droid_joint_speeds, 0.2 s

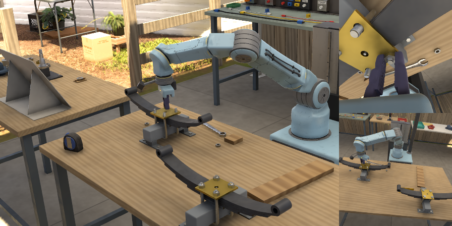R joints 3 50 -64 82 19 90 111, 518 -343 123, 0 0 -100, -46 -89 0, 16. Torso joints 473. Camera 1645 1115 824, -57 -73 -37, -77 64 -7

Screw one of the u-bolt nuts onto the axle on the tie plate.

[-0.11, 0.13, -0.27, 0.04, 0.14, 0.15, 0.74, 0.91, 0.000]
